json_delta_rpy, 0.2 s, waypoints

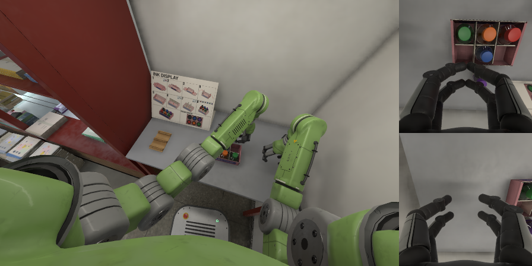R 414 -313 110, 0 0 -100, 13 99 0, 48, tips 18 -32 146, 18 32 146, -18 32 147, -18 -32 146. L 503 -147 119, 0 0 -100, 13 99 0, 0, tips 19 9 144, 18 -5 143, -18 -7 143, -18 7 143. Base. Camera 103 8 717, 56 8 -82, 13 -99 0

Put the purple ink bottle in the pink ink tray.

{"right": {"position": {"x": 1.1, "y": -0.1, "z": -0.6}, "thumb": {"thumb_x": 0.0, "thumb_y": -0.1, "thumb_z": 0.0}, "index": {"index_x": 0.0, "index_y": 0.1, "index_z": -0.1}, "middle": {"middle_x": 0.0, "middle_y": 0.1, "middle_z": -0.1}, "ring": {"ring_x": 0.0, "ring_y": 0.2, "ring_z": -0.1}}, "left": {"position": {"x": -1.0, "y": -0.5, "z": -3.6}, "rotation": {"roll": -0.1, "pitch": 0.3, "yaw": -0.1}, "grip": 0.09, "thumb": {"thumb_x": 0.0, "thumb_y": 5.9, "thumb_z": 2.1}, "index": {"index_x": 0.0, "index_y": -9.0, "index_z": 3.9}, "middle": {"middle_x": 0.0, "middle_y": -7.5, "middle_z": 3.2}, "ring": {"ring_x": 0.0, "ring_y": 7.5, "ring_z": 3.2}}}
